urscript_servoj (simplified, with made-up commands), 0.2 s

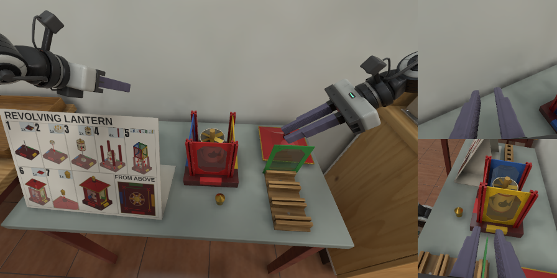R joints 95 64 -101 90 -42 65 -74, 489 -210 212, 4 73 -68, 100 -5 0, 24. L joints 101 66 -98 109 -111 44 33, 616 254 277, 74 -28 -62, -35 -93 0, 24. Torso joints 302. Base. Head 0 47. Camera 150 0 551, 69 0 -73, 0 -100 0
right: servoj([1.6650, 1.1196, -1.7553, 1.5759, -0.7406, 1.1407, -1.2950])
right: rq_move(208)
left: servoj([1.7621, 1.1497, -1.7049, 1.9052, -1.9303, 0.7677, 0.5760])
left: rq_move(208)
set_torso([0.302])
set_base([0.000, 0.000, 0.0000])
set_head([0.0032, 0.8155])

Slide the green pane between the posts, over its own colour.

right: servoj([1.6462, 1.1521, -1.7640, 1.4749, -0.7085, 1.2249, -1.4066])
left: servoj([1.7616, 1.1500, -1.7052, 1.9057, -1.9317, 0.7678, 0.5770])
set_base([0.000, 0.000, 0.0003])
set_head([0.0009, 0.8154])
